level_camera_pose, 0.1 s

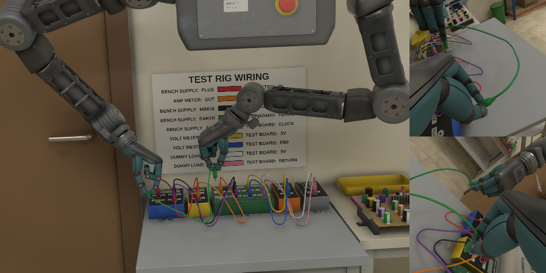R 7 442 1516, 0 97 24, -100 0 -2, 0, tips 15 36 125, 16 54 126, 6 44 68, -10 42 60. L -172 493 1486, 1 97 -24, -100 0 -3, 0, tips 15 -36 124, 17 -57 125, 6 -45 64, -10 -42 56. Base. Camera 610, -1 23 97, 100 4 0
R502611629500597524400500498000t500500500i500500500m500500500r500500500 L457623622501597476400500497000t500500500i500500500m500500500r500500500 B500500500

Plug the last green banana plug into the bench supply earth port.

R502613641501600510400501499000t500506498i501494498m500500499 L462619619502594465400500496000t501490496i501510496
